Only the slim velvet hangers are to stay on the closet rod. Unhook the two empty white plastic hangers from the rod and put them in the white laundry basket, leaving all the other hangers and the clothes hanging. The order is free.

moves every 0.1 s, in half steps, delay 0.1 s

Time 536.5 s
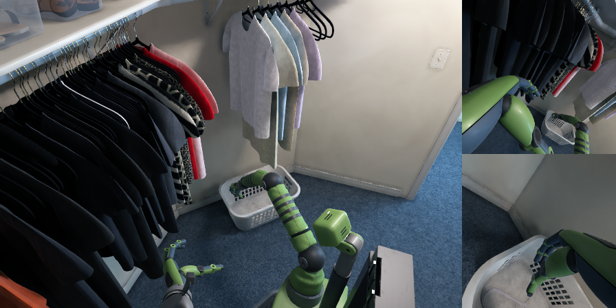C541 R496888586516598515423503564045t515511647i523571644m506571644e543769503 L471690358548553570583498445118t515527641i523390644m506390644e517729261

R491362430502490508500
R493366423502488508500
R494368419502488508500
R497372414501486506500
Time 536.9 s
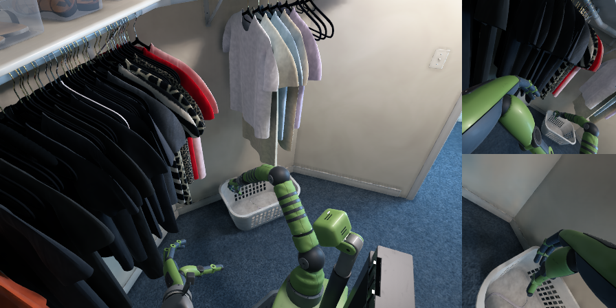C541 R494868575511598517420499560045t515511647i523571644m506571644e551751493 L471690358548553570583498445118t515527641i523390644m506390644e517729261

R500374411500486506500
R504378408500486506500e556410418
R505380404498484507500
R508382399498484507500
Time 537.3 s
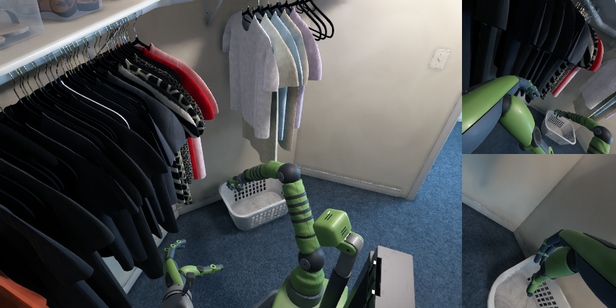C541 R494849561507598519416496553045t515511647i523571644m506571644e560736481 L471690358548553570583498445118t515527641i523390644m506390644e517729261

R512384398496482507500
R515388397496482507500 L502498500
R519390394496480507500
R522394391494478508500
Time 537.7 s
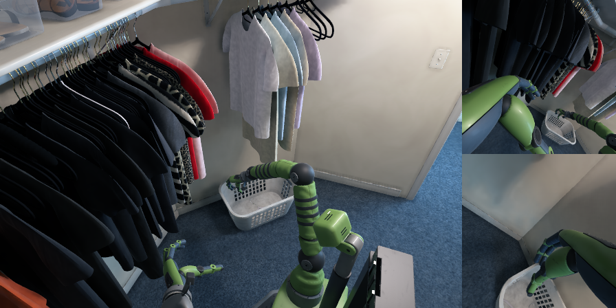C541 R495832545501598518411493545045t515511647i523571644m506571644e572726468 L471690358548553570583498445118t515527641i523390644m506390644e517729261

R527396392494476508500
R530398391492476508500
R532400391492476508500
R534400388492474508500
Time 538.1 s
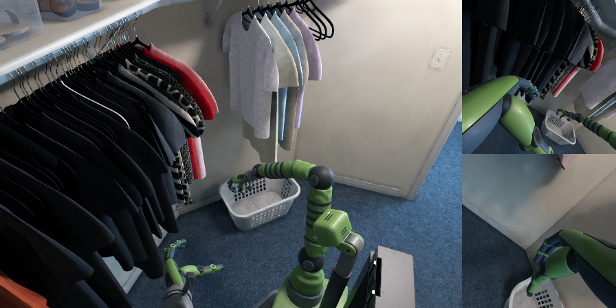C541 R499816529495599514406490534045t515511647i523571644m506571644e590721458 L471690358548553570583498445118t515527641i523390644m506390644e517729261

R536402388492474508500
R538404387492474508500
R537408392492474508500
R533422403492476508500
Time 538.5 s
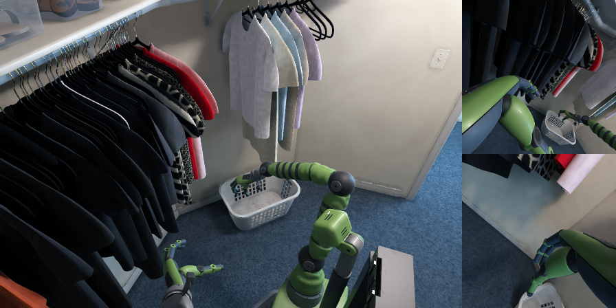C541 R505801511489599509403487521045t515511647i523571644m506571644e607722448 L471690358548553570583498445118t515527641i523390644m506390644e517729261

R528436421493480506500
R518458448495486503500
hold
hold
